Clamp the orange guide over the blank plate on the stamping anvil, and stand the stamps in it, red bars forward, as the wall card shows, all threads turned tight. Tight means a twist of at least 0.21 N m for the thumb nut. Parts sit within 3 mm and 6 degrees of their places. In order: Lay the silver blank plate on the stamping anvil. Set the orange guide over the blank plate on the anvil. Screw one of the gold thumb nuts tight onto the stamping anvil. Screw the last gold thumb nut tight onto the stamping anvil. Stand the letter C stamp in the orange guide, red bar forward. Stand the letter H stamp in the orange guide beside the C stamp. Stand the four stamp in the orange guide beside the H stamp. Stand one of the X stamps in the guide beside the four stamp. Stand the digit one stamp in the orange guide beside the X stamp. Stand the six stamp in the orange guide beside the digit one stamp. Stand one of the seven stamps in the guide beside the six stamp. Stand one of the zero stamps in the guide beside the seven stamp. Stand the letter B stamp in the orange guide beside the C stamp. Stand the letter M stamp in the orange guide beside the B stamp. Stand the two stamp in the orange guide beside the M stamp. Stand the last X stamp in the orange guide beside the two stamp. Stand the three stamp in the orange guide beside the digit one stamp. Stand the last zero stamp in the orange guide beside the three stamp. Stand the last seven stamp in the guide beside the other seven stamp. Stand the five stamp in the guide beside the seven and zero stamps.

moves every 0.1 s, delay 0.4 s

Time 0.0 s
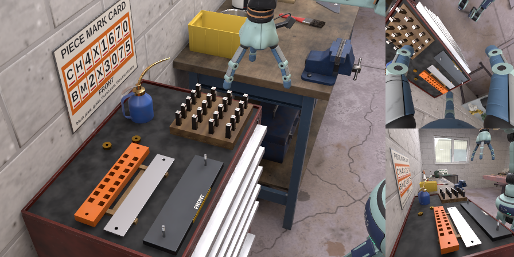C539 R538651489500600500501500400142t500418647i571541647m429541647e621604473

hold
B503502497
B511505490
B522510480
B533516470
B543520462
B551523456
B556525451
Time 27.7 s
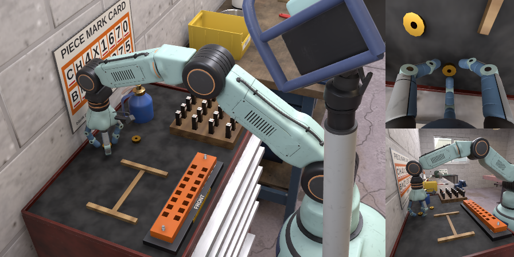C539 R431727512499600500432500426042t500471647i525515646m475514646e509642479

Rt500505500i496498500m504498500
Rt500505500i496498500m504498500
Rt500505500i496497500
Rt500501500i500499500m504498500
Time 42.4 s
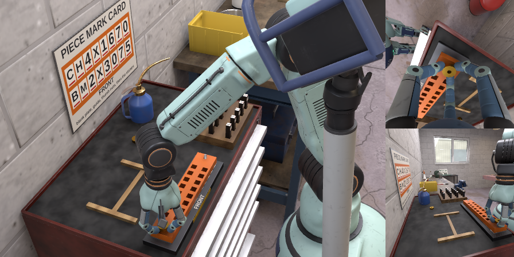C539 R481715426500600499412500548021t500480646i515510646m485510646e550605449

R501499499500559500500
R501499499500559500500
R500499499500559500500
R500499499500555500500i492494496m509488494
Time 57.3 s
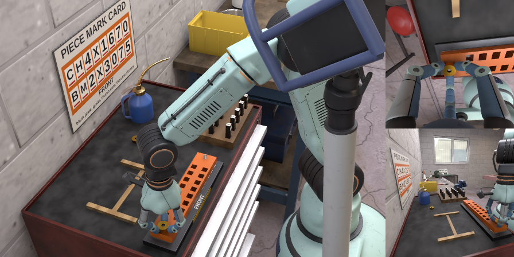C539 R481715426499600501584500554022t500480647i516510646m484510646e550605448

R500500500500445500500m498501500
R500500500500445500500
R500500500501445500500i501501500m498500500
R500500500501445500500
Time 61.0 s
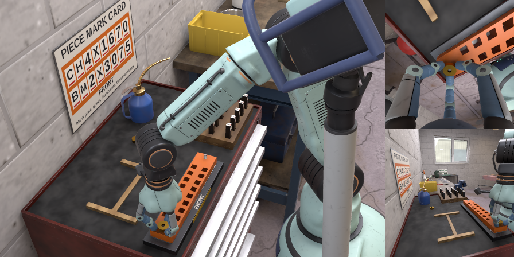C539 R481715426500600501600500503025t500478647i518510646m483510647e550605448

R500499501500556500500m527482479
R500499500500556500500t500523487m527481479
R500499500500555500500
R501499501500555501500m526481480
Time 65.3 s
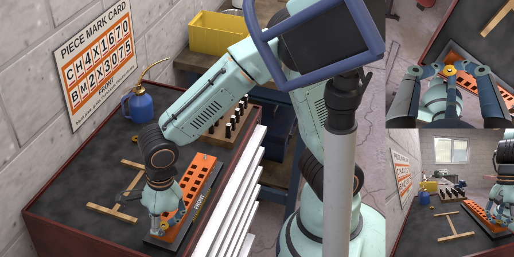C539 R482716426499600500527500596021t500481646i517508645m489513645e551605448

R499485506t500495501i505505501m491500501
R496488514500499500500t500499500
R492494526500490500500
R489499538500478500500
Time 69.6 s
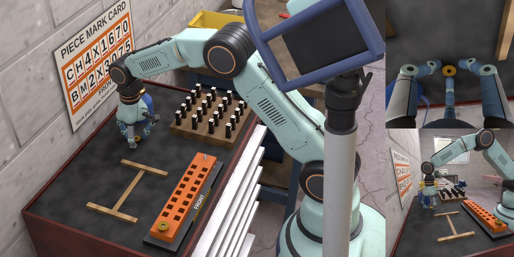C539 R453727519501600500411500454038t500473646i524514647m477514647e521629480

Rt500504500i495497500m504498500
Rt500502500i495497500m505498500
Rt500502499i497498498m503498498
Rt500505498i493496496m507496496
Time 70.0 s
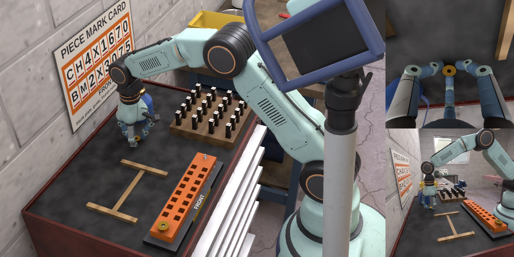C539 R453727519501600500411500454027t500478646i518510647m481510647e521629480

Rt500508496i489494493m511494494
Rt500509496
R500495500i490494495
R500486500
R501476500500499500500t500508497m510494495
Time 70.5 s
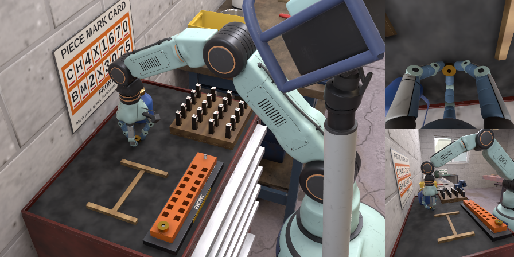C539 R453727519501600500411500454022t500480646i516509646m484509646e521629480

R502467499500496500500i491493495
R509466495500488500500
R520473488500478500500
R531484481500467499500
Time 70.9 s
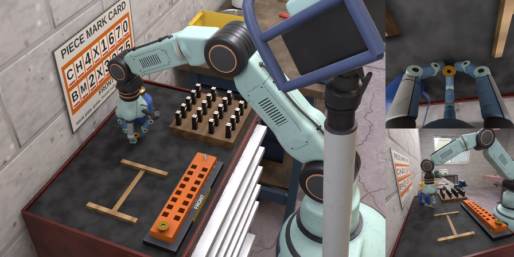C539 R453723519500600500411500454022t500480646i515510646m484509646e522628480

R540493476500458499500
R543498474500453500500
R543499474500450500500
R543499474500449499500
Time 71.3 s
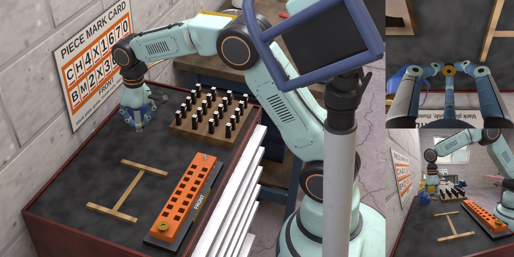C539 R461710514500600500431500428022t500480646i515509646m484509646e532618474

R543500474500449499500
R543500474499451499500
R542499474499455499500
R538500477500462499500
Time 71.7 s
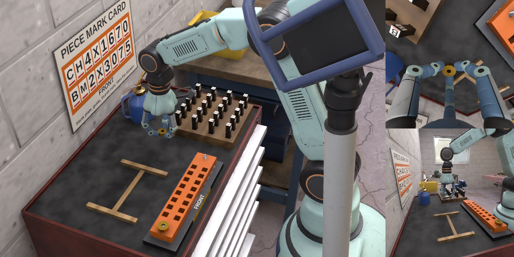C539 R480710503499600501498501400022t500480646i515509646m484509646e548607465

R532501481500471499500
R523502486500481499500
R514502492
R507502496499498500500i492493495m509494495
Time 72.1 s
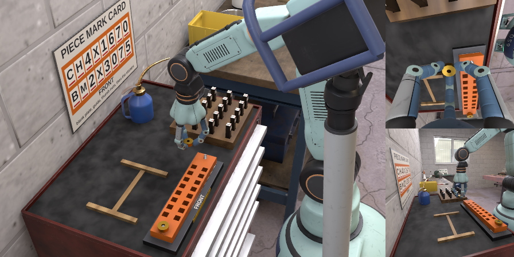C539 R497710494499600500556501417022t500480646i515509646m484509646e560603458

hold
hold
R500500500500501499500
hold
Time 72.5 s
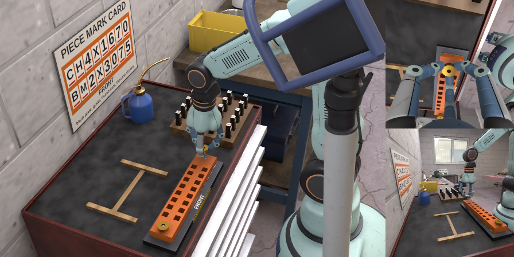C539 R506711488499600500574501432022t500480646i515509646m484509646e569601453

hold
R501501498501500502500
R502501497503500504500
R502503498
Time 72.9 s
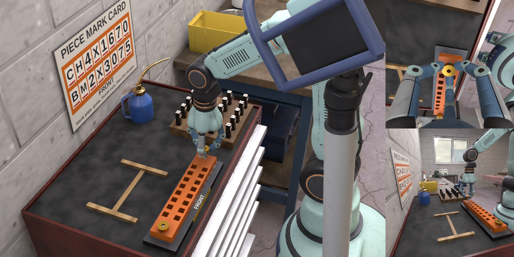C539 R506711488500600500574500432022t500480646i516509646m484509646e570601453

R501505499
R499506500
R499505500
hold
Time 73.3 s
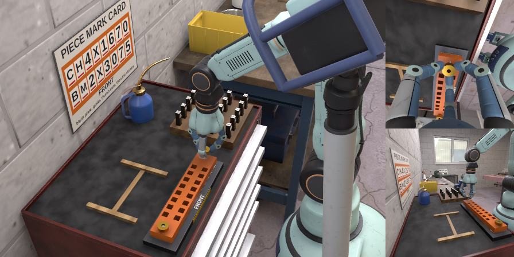C539 R507711488497600502574504432022t500480646i516509646m484509646e572600452

Rt500509496i492494496m508494496
hold
hold
hold
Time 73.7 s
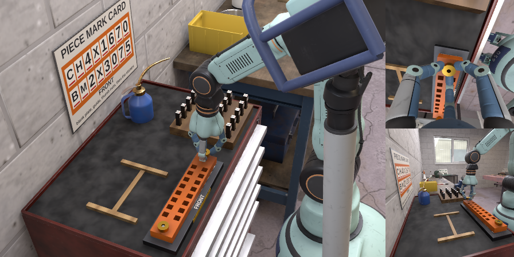C539 R507714488497600502573504432022t500480646i516509646m484509646e571600452

R500501501499500498500
R499503501497504497500
R498502501497524498500
R500501500499547499500
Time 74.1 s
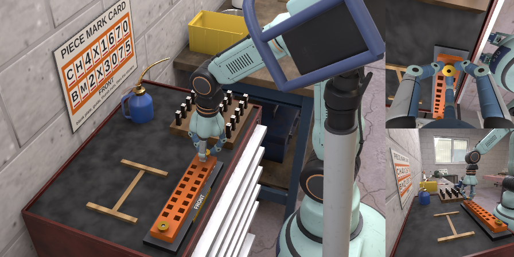C539 R507714487497600502573504432022t500480646i516509646m484509646e571600452

R500500500500558500500
R500499500500560500500
R500499500500559500500
R500500500500558500500
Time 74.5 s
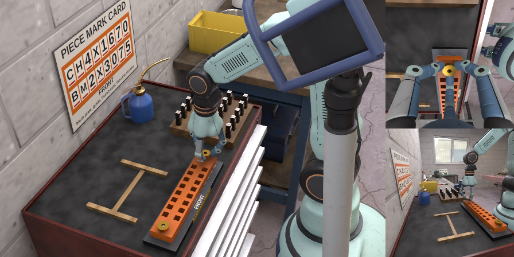C539 R507715488500600500555500416022t500480646i516509646m484509646e568601454

R501500500500559500500
R501499500500560500500t500509496i491494496m508492496
R501499500500560500500
R501499500500559500500
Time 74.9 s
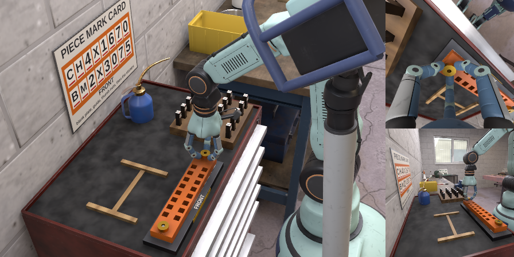C539 R506715488500600500469500405022t500480646i516509646m484509646e568601454

R501500499500559501500
R501500499500560501500
R501499499499559500500
R501499499499559500500
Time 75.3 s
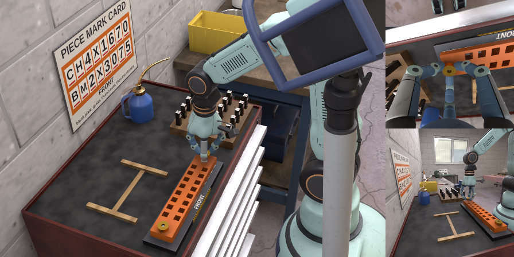C539 R506715488500600501403501476022t500481646i516509646m483509647e568601454

R501499499500560500500
R501499499500560500500
R500500499500559500500
R500499499500560500500
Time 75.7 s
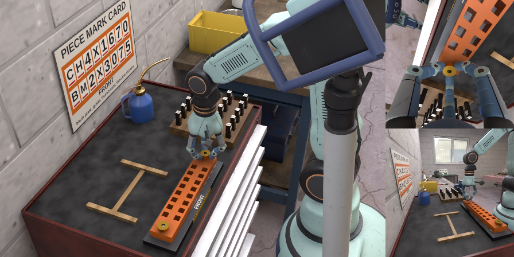C539 R506715488500600500414500551022t500481646i515510647m483509647e568601454

R500499499500560501500
R500499499500559501500
R500499499500559500500
R500499499500560500500
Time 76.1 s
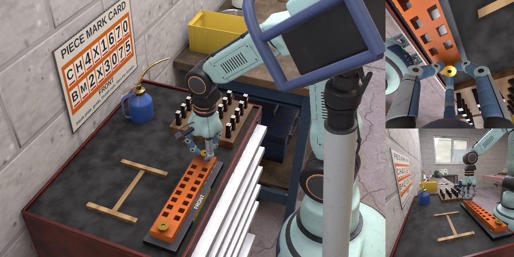C539 R507715488501600500487500599022t500481646i516510647m483510647e568601454

R500499499500560501500
R500499499500560501500
R499499499500560500500
R499499499500555500500
